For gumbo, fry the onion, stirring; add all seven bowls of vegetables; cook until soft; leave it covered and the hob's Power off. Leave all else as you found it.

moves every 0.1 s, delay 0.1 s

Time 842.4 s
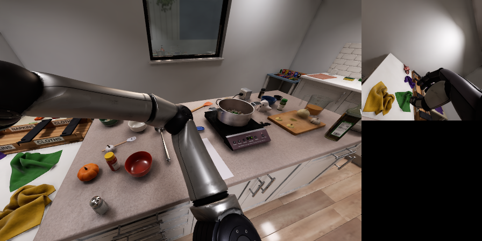C536 R403544286457590503410457506027t512519605i518559605m503559606r490559602e497551321 E449535

hold
hold
R500500499
hold
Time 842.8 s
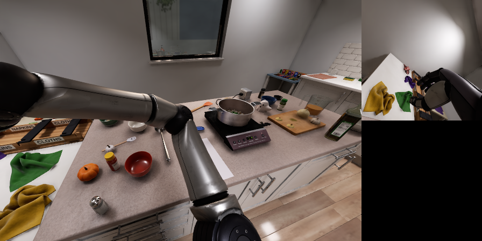C536 R403544286457590503410457506027t512519605i518559605m503559606r490559602e497551321 E449535

hold
B499499500
B497496499
B494491497
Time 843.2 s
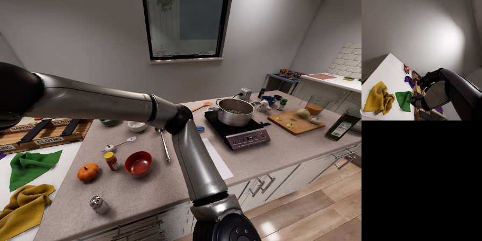C536 R403544286457590503410457506027t512519605i518559605m503559606r490559602e498551322 E449535

B490485495
B486480493
B483475492
B480471491
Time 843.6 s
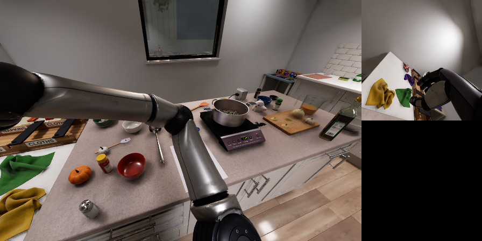C536 R404544286457590503410457506027t512519605i518559605m503559606r490559602e496551321 E449535

B477467490
B474463488
B472459486
B469455485
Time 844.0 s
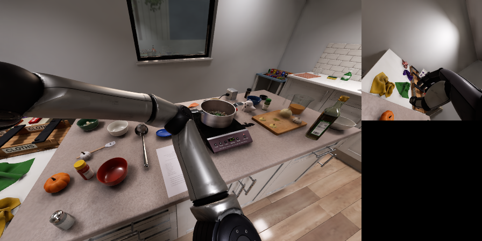C536 R404544286457590503410457506027t512519605i518559605m503559606r490559602e495551321 E449535

B467452484
B464449483
B462446482
B460443482
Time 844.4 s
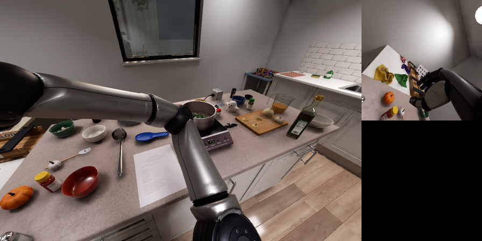C536 R403544286457590503410457506027t512519605i518559605m503559606r490559602e494551320 E449535

B459441481
B458440480
B457439480
B457438480
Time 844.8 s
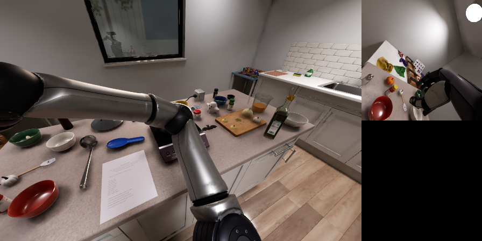C536 R403544286457590502410457506027t512519605i518559605m503559606r490559602e493551320 E449535

B456438480
B456438479
B456438479
B457438480
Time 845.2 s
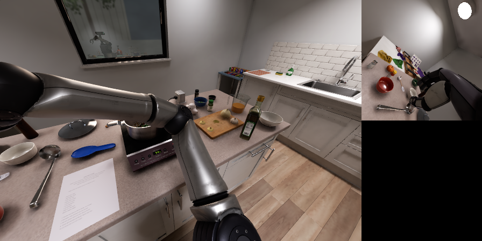C536 R403544286457590502410457506027t512519605i518559605m503559606r490559602e493551320 E449535

B458439480
B459441481
B460443481
B462446482
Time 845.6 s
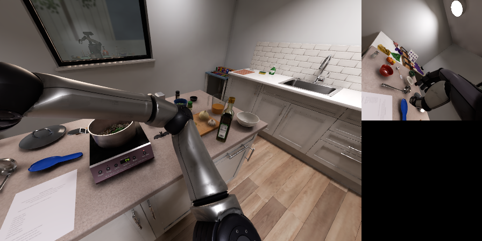C536 R403544286457590502410457506027t512519605i518559605m503559606r490559602e493551320 E449535

B464448483
B466451484
B468454485
B471458486
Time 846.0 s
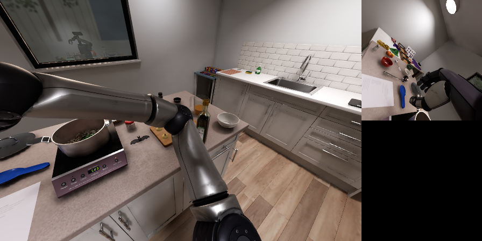C536 R403544286457590502410457506027t512519605i518559605m503559606r490559602e494551320 E449535

B473462488
B476466489
B479470490
B483474491
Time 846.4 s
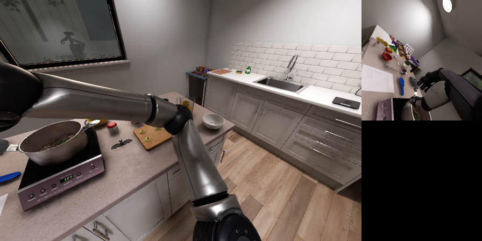C536 R403544285457590503410457506027t512519605i518559605m503559606r490559602e495551321 E449535

B486479493
B489484495
B493490497
B496495498
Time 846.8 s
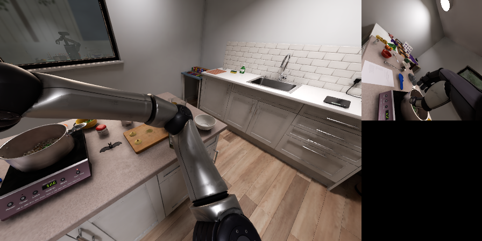C536 R403544285457590502410457506027t512519605i518559605m503559606r490559602e496551321 E449535

B499497499
B500494499
B499489498
B498482497
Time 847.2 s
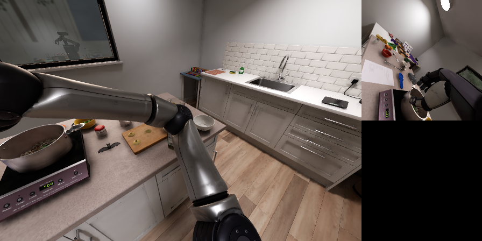C536 R404544286457590503410457506027t512519605i518559605m503559606r490559602e498551322 E449535

B498476496
B497469495
B497464494
B496459494
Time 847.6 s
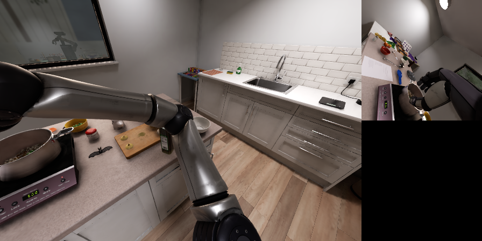C536 R404544286457590503410457506027t512519605i518559605m503559606r490559602e496551320 E449535

B496454493
B495449492
B495444490
B494440490
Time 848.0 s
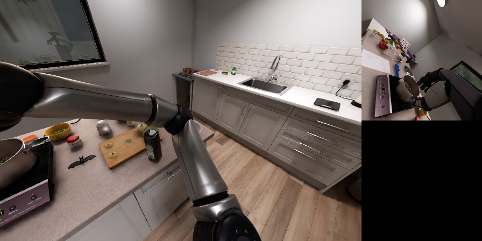C536 R403544286457590503410457506027t512519605i518559605m503559606r490559602e495551320 E449535

B494436490
B494434489
B493431488
B493428488
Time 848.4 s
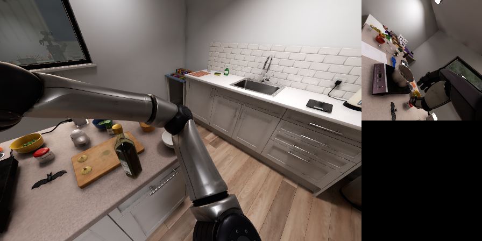C536 R403544286457590503410457506027t512519605i518559605m503559606r490559602e495551319 E449535

B493426488
B493425488
B493425488
B493424487
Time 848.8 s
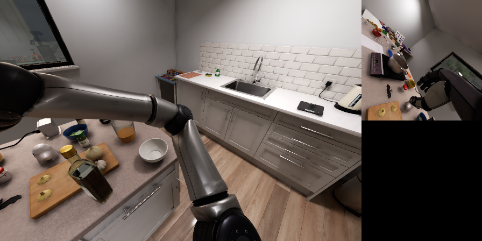C536 R403544286457590502410457506027t512519605i518559605m503559606r490559602e494551318 E449535

B492425487
B492425488
B493427488
B493428488
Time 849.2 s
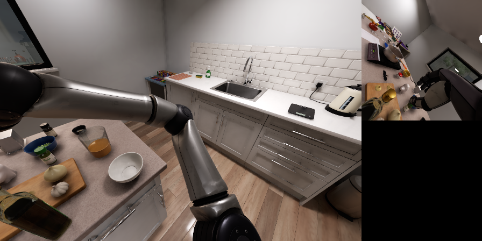C536 R403544286457590502410457506027t512519605i518559605m503559606r490559602e497551321 E449535

B493431488
B494433489
B494437490
B494441490
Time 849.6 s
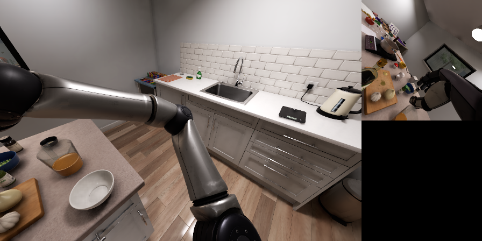C536 R403544286457590502410457506027t512519605i518559605m503559606r490559602e494551319 E449535

B495445491
B496449492
B496454493
B496459493
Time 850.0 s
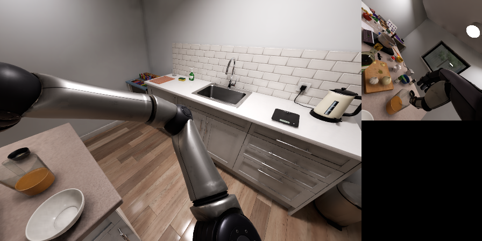C536 R403544285457590502410457506027t512519605i518559605m503559606r490559602e495551319 E449535

B497464494
B497470495
B498476496
B498483497
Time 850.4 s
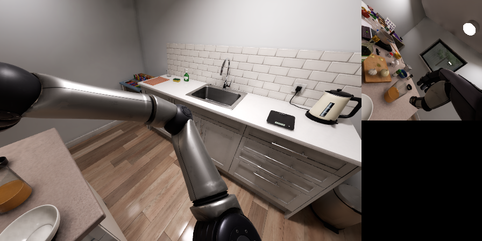C536 R403544285457590502410457506027t512519605i518559605m503559606r490559602e496551320 E449535

B499489498
B499495499
B500496502
B500494508
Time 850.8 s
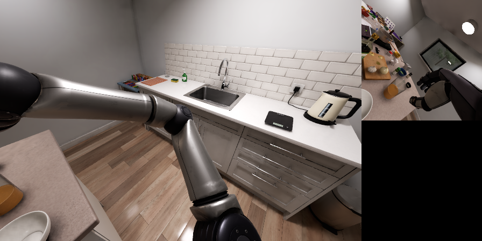C536 R403544285457590502410457506027t512519605i518559605m503559606r490559602e497551321 E449535

B500488515
B500483522
B501477529
B501472536
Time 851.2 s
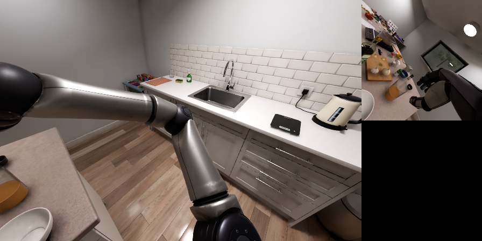C536 R403544286457590503410457506027t512519605i518559605m503559606r490559602e498551322 E449535

B501466543
B502462549
B503458554
B503454559
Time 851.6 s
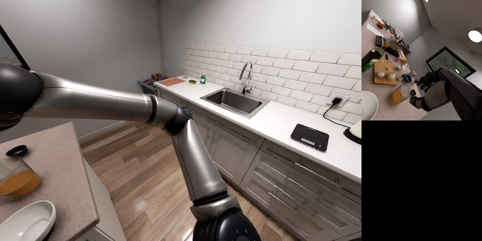C536 R403544286457590503410457506027t512519605i518559605m503559606r490559602e498551320 E449535

B503449565
B503446570
B503443574
B504440577
